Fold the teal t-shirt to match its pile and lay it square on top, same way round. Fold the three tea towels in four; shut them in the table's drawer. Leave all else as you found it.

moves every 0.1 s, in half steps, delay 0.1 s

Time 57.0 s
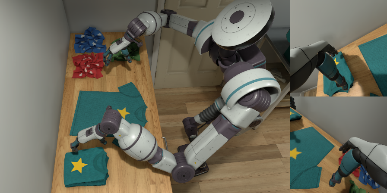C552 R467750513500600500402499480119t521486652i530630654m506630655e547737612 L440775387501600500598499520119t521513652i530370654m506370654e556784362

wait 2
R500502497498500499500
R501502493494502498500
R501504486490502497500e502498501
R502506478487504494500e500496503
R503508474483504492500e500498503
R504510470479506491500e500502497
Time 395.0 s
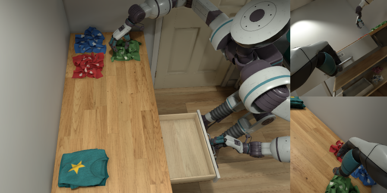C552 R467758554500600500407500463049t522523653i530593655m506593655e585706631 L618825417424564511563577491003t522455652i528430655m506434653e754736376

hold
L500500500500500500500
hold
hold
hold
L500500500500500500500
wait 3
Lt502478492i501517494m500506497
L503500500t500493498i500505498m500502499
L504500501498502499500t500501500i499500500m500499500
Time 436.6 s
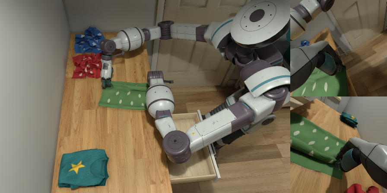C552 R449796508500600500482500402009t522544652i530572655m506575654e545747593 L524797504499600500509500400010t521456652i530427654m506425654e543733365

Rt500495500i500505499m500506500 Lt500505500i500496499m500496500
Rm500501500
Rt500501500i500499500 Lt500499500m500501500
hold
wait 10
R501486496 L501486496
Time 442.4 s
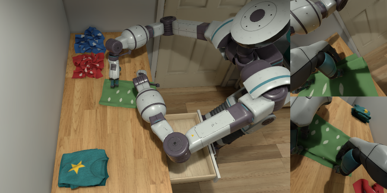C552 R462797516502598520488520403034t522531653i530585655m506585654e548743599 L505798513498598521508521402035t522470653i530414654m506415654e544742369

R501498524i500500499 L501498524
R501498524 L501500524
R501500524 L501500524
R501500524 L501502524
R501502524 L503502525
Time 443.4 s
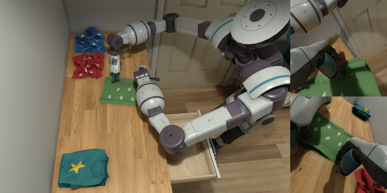C552 R462797527502598520488520403034t522531653i530585654m506586654e553740605 L506798524498598521508521402035t522470653i530414654m506415654e541743379

Lt499500500
R500500503 L501500506
R501500511 L501498511t499500500
R502498517 L500498516
R501498518 L499498517
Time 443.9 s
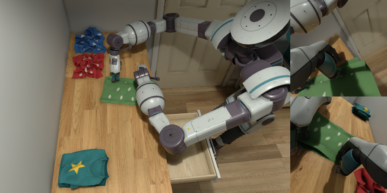C552 R463797528502598520488520403034t522531653i530585654m506586654e553740605 L506798525498598521508521403034t521469653i530414654m506415654e541743380

R499496517 L502496517
R500496516 L502494517
R500494516 L500492516
R502494514 L500492516
R500492516 L502492514
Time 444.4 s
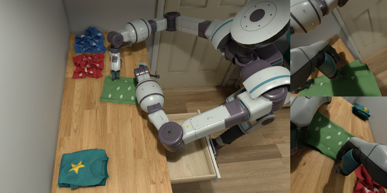C552 R463796532502598520488520403034t522531653i530585654m506586654e555739607 L506797529498598521508521403034t521469653i530414654m506415654e540743383

R502492514 L502492514t501500500
R502482514 L500480513
R501462511 L500462513e488474508
R500444510 L500446510
R500438510 L500440510
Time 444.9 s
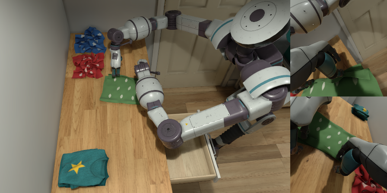C552 R463791536502598520488520403034t522531653i530585654m506585654e556736609 L506792533498598521508521403034t522469653i530414654m506415654e538741386

R501454508 L502454507
R500476503
R500496500501500498500 L500496500
hold
hold
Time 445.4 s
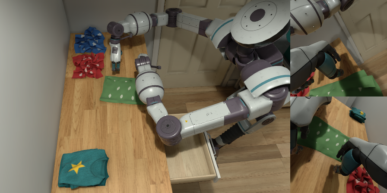C552 R463782537502598520488520403034t522531653i530585654m506585654e556733610 L506783534498598521508521402034t522469653i530414654m506415654e536736387

L500500500
hold
R501500498
hold
hold
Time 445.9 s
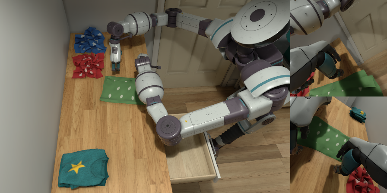C552 R463782537503598520488520403034t522531653i530585654m506585654e556733610 L506783534498598521508521403034t522469653i530414654m506415654e536736387

hold
R493494497496512502500t500498500i500502500m500502500 L480494477494486498500t500502500i500498500m500498500
R485488496492526504500 L461486453491472495500
R481486495489534507500 L448480440488466496500i500499500e497462462
R482486493489536507500e519490518 L452482441490466497500e498464468
R484486495489536507500e519488518 L451484443488466496500e499466469
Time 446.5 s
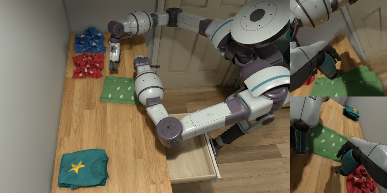C552 R461780536503599515473516405038t521529653i530587654m506587654e557733611 L500781526498599516523516404038t521471653i530413654m506413654e536732382

R484484495488536506500e517488517 L451484443488466496500
R484488495488536506500 L450484441488466496500
R483488496489536507500 L450482441488466496500
R482488493489534507500 L450482441488466496500
R483488492491534505500 L450486441490466497500
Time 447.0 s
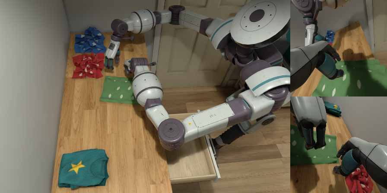C552 R456777534502600505444505417038t521529653i530587654m506587654e562731615 L487777511499600505551505414038t521471653i530413654m506413654e536725375

R487494487493534505500 L449492449493468499500e501478486
R491504482497536503500 L451502456496472499500
R493508479500536500500 L452508461497474500500
R492510478500536500500 L450510460499474502500
R492508478502536501500 L450510460500474500500
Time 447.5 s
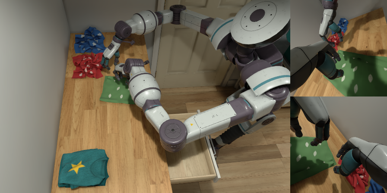C552 R453776530500600500421500439038t521529653i530587654m506587654e563731616 L475776498501600500573499431038t521471653i530413654m506413654e537721372

R493508479502536501500 L450508460500474500500e502500494
R493506477502536501500 L450508460499474502500e501498496
R492508478500536500500 L452508461499474502500e501496496
R492510478500536500500 L450510460500474500500
R492510478502534501500 L449508461500474500500
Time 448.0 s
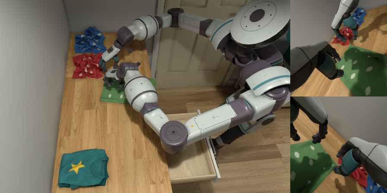C552 R451778525500600500407500464038t521529653i530587654m506587654e560736612 L463778489501600500585499448038t521471653i530413654m506413654e537722371

R495508478502534501500 L449508461499474502500
R495506478502534501500 L455508464499476502500
R496504486500522500500 L470504476499484502500
hold
hold
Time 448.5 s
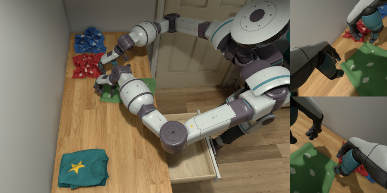C552 R450780520500600500400500494038t521529653i530587654m506587654e555742606 L450780478501600500595499468038t521471653i530413654m506413654e537723371

R502500501502500501500
hold
hold
hold
hold
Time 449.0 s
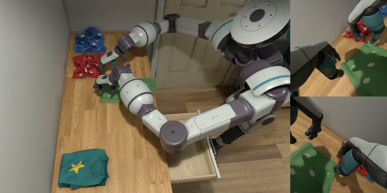C552 R450780520500600500400500495038t521529653i530587654m506587654e555742605 L450780479500600500595499469038t521471653i530413654m506413654e537723372

R500522510498502499500e506498505 L493522505502498501500
R497542520498506499500e512502507 L487544510502496501500
R494556526498508499500 L482560513500494500500
R493554525500508500500 L482554513
R496548517 L490548510e499520517
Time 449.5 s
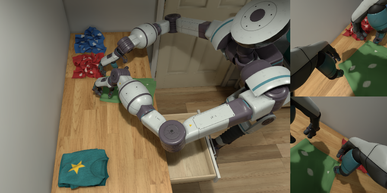C552 R449788523501600500400500499038t521529653i530587654m506587654e556742606 L447788481500600500596500472038t521471653i530413654m506413654e537726375

R501538506 L496538502502498501500e501514506
R503532500 L500534500
R501530498 L501532498
R498518499 L500522500
hold
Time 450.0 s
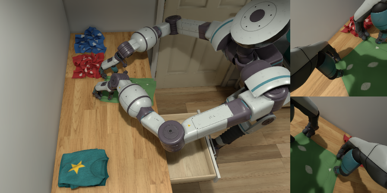C552 R449797525500600500400500500038t521529653i530587654m506587654e558746606 L447798481500600501596500472038t521471653i530413654m506413654e537731377

R500500500
hold
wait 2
L500500500
R500502500 L500502500
R500504500 L500504500
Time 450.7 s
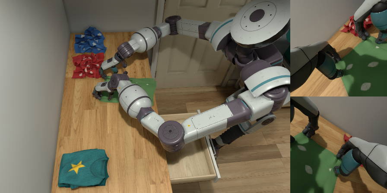C552 R449798525500600500400500500038t521529653i530587654m506587654e558746606 L446798481500600501596500472038t521471653i530413654m506413654e537732377

R500506500 L500506500
R500506500 L500506500
R500508500 L500506500
R500508500 L500508500
L500508500
